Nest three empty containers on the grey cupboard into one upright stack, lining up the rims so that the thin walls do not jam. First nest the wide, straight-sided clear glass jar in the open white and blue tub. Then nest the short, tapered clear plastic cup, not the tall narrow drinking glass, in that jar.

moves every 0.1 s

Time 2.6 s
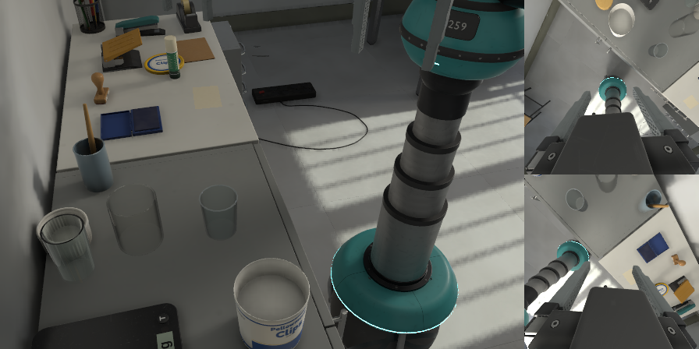C541 R468584459500600499414500551080e497537519 L542570386500600500413500550080e609522389

hold
hold
R497502501499501500500
R493505503498503500500
R488509505496504500500
R484512505495505500500
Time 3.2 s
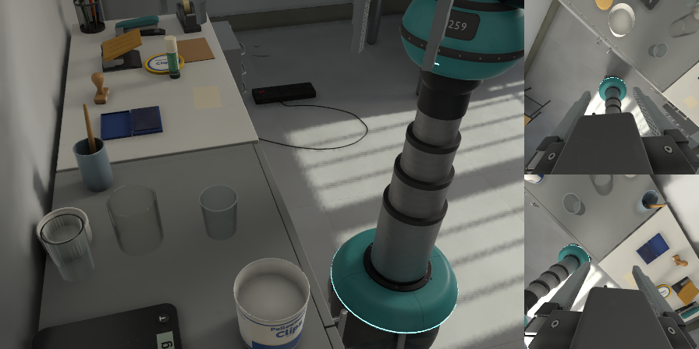C541 R465586460500600496416502554080e496541521 L542570386500600500413500550080e609522389

R482517505494506500500
R481522503494507499500e493530504
R480526498494506499500e491535499
R481530492494505499500e491537496
R483532485495504499500
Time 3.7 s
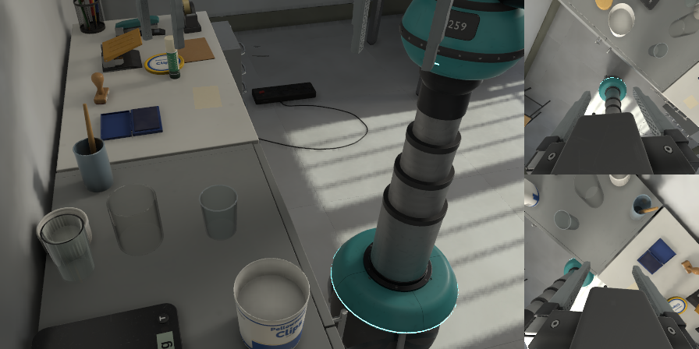C541 R455599460501599484422511562080e492558522 L542570386500600500413500550080e609522389

R485532477496503499500e489536483
R488532470496501500500e490532478
R491527462497499502500e490527471
R495521456498497503500e491525466
R497514453499496504500e492518462
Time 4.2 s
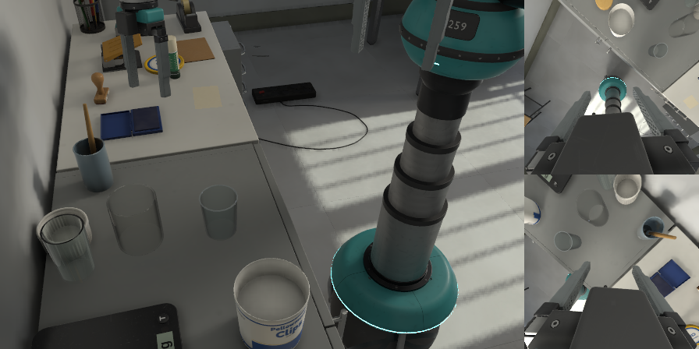C541 R449614442500597478423514562080e487575508 L542570386500600500413500550080e609522389

R498509452500495505500e493511460
R499503453500494506500e495505462
R501498457500494507500e497502466
R502495463500495507500e499501471
R501493469500496507500e499497475
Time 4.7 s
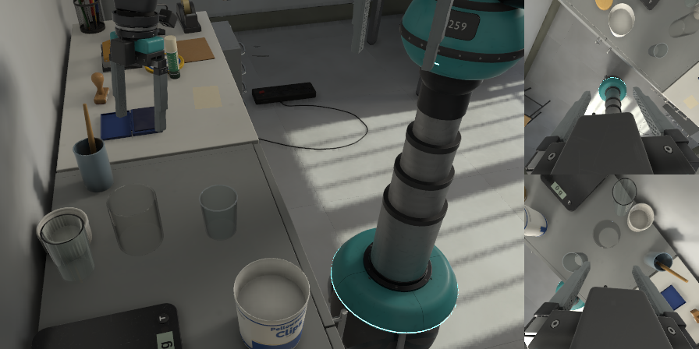C541 R449615416491597478415504553080e485578488 L542570386500600500413500550080e609522389

R501493476500497506500e500497482
R501495485500499504500e500497489
R500498493
hold
R500500500500499500500
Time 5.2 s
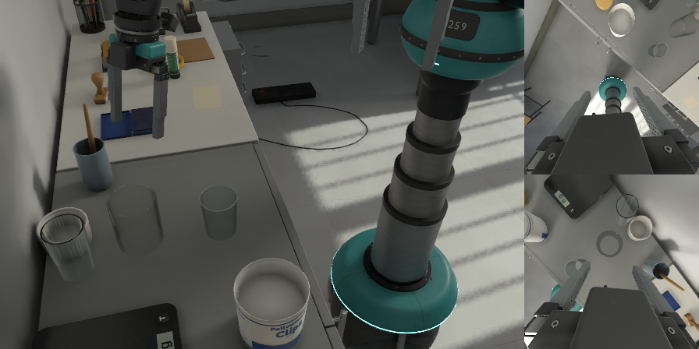C541 R450613411487597478414500551080e485577482 L542570386500600500413500550080e609522389

hold
hold
R498508494500500500460
R495517487500500500460
R493527481500500500460
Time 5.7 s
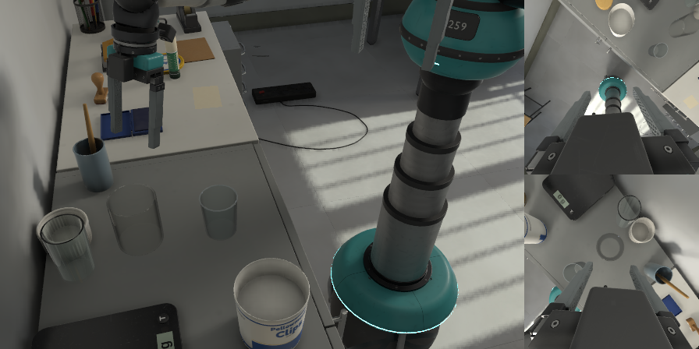C541 R448618407487597478414500551066e485578479 L542570386500600500413500550080e609522389

R492533479500500500461
R493536481
R494535485
R497528491
R498520496
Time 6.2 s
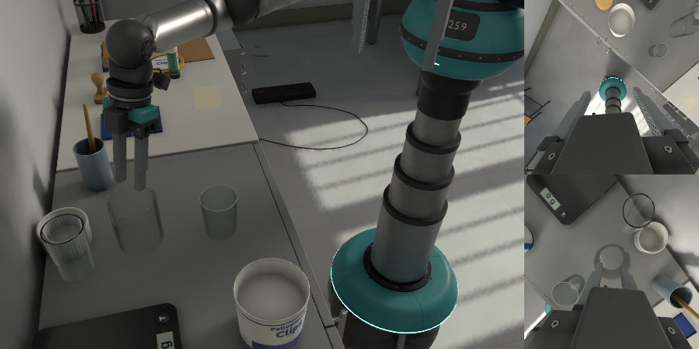C541 R445635399487597478414500551031e489583470 L542570386500600500413500550080e609522389

R499510499
hold
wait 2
R500500500
R500502500
R499504500
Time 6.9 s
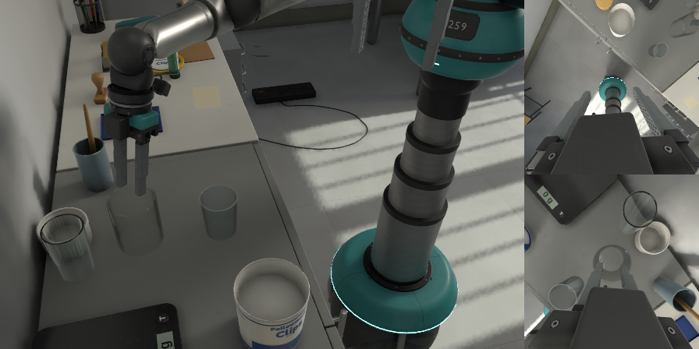C541 R445637399487597478414500551031e489585469 L542570386500600500413500550080e609522389

R499505500
R499506499
R499506499
R499505500
R498505500
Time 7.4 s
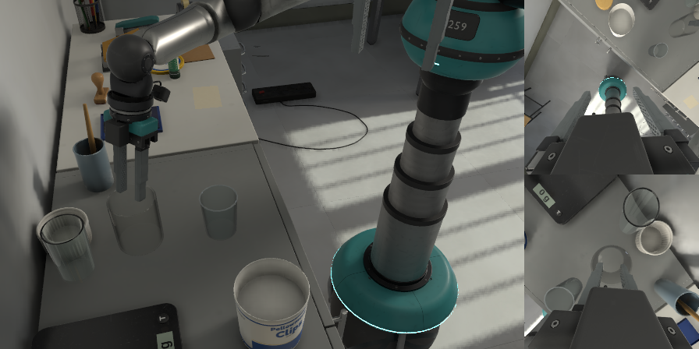C541 R445640399487597478414500551031e490586468 L542570386500600500413500550080e609522389

R498505499
R500505499
R500505500
R500505501
R500505500
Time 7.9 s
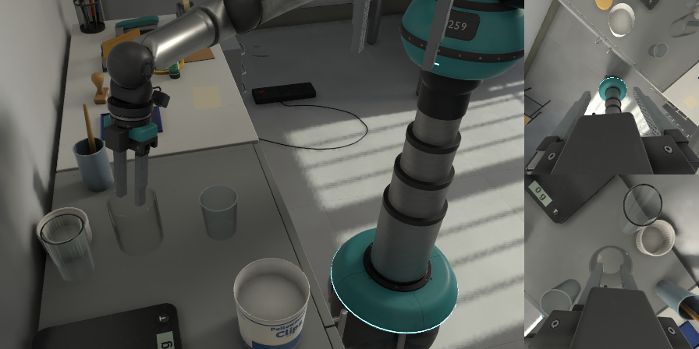C541 R444642399487597478414500551031e490586468 L542570386500600500413500550080e609522389

R500505500
R500505500
R500505500
R500505500
R500505500
